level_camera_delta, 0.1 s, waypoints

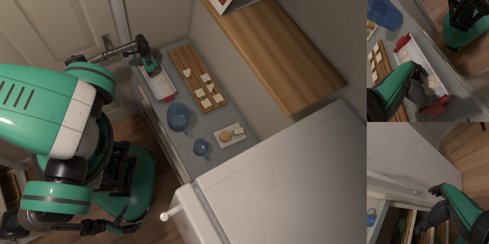R -162 1323 5, 74 11 66, 59 36 -72, 96, tips 15 -12 123, 21 106 124, 4 106 125, -13 107 122, -28 104 102. L -129 1215 811, -12 91 39, -46 -40 79, 38, tips 16 -10 124, 15 -83 125, 6 -44 74, -10 -41 65, -21 -40 59. Base. Camera 2089, 7 93 37, 100 -7 0

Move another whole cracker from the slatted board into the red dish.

R500499501500500500500t500500500 L487499524500500500499i500500500m500500500r500501500l500501500 B500500500
